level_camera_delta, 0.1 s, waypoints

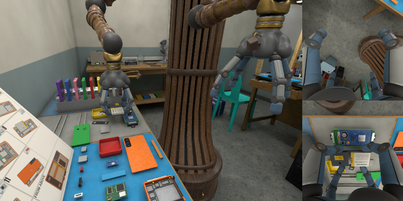R -156 295 635, 0 100 0, -44 0 -90, 83, tips 0 -51 179, 52 -1 178, -1 51 178, -53 0 179. L 312 148 444, 0 100 0, -100 0 2, 195, tips 0 110 179, 110 0 179, 0 -110 179, -110 0 179. Base. Camera 362, 1 37 93, 100 -2 0

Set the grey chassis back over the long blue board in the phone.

R559521511500500500485t500509498i488505497m505488497r514493496 L500500500 B500500500
